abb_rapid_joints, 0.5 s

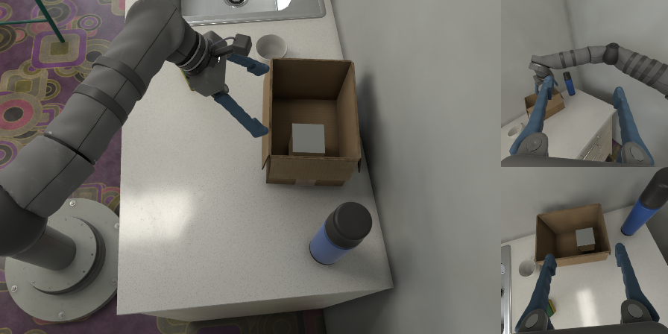R joints 116 26 -112 67 -129 90 45, 776 -271 269, 57 -31 -76, -48 -88 0, 124. L joints 85 36 -45 144 -139 66 17, 358 -61 446, 42 -91 -7, -87 -38 -32, 124. Camera 565 -630 941, 18 33 -93, 89 -45 1
T_ROB_R: MoveAbsJ [116.1,25.5,-111.8,67.4,-128.8,89.6,44.6], vmax, fine, tool0;
T_ROB_R: g_MoveTo 123.6;
T_ROB_L: MoveAbsJ [84.9,36.1,-45.1,143.8,-138.9,66.2,17.2], vmax, fine, tool0;
T_ROB_L: g_MoveTo 124.0;

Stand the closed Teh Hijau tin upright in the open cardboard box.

Stop;
